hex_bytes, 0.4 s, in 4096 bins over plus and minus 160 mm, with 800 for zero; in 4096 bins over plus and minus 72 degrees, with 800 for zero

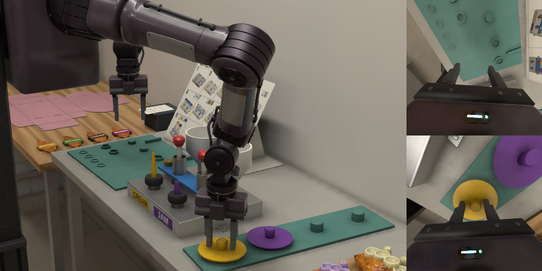R 37 727 1346, 0 100 0, 97 0 -25, 44. L -221 595 1887, 0 100 0, 99 0 11, 66. Base. Camera 1613, 0 33 94, 100 1 0

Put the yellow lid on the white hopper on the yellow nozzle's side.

7FB7FD8017F47FD800F3E800800800800800800661800800800
